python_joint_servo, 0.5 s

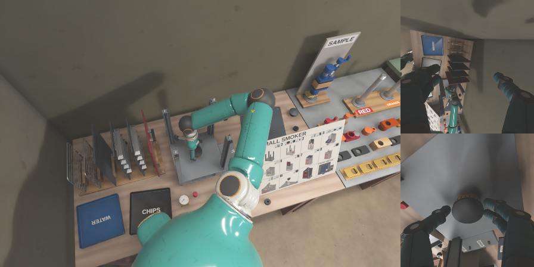R joints 75 89 -90 119 84 -68 103, 334 -374 87, -11 -8 -99, 57 -82 0, 61, tips 0 -40 146, 12 38 147, -12 38 147. L joints 144 48 -72 49 -73 110 17, 496 124 700, 38 -17 -91, 83 -37 42, 99, tips 0 59 146, 12 -57 146, -12 -57 146. Torso joints 473. Base. Camera -19 -18 1109, 34 -37 -86, -73 -68 1
right.servo_j([1.307, 1.547, -1.563, 2.081, 1.474, -1.185, 1.802])
right.gripper.move(0.061)
right.move_thumb(0.000, -0.040, 0.146)
right.move_index(0.012, 0.038, 0.147)
right.move_middle(-0.012, 0.038, 0.147)
left.servo_j([2.511, 0.838, -1.253, 0.847, -1.265, 1.924, 0.293])
left.gripper.move(0.099)
left.move_thumb(0.000, 0.059, 0.146)
left.move_index(0.012, -0.057, 0.146)
left.move_middle(-0.012, -0.057, 0.146)
torso.move(0.473)
base.move(0.000, 0.000, 0.000)

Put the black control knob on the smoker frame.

right.servo_j([1.339, 1.579, -1.537, 2.105, 1.515, -1.228, 1.791])
right.gripper.move(0.058)
right.move_thumb(0.000, -0.037, 0.146)
right.move_index(0.012, 0.036, 0.147)
right.move_middle(-0.012, 0.035, 0.147)
left.servo_j([2.512, 0.839, -1.253, 0.849, -1.265, 1.924, 0.294])
left.gripper.move(0.100)
left.move_index(0.012, -0.058, 0.146)
left.move_middle(-0.012, -0.058, 0.146)
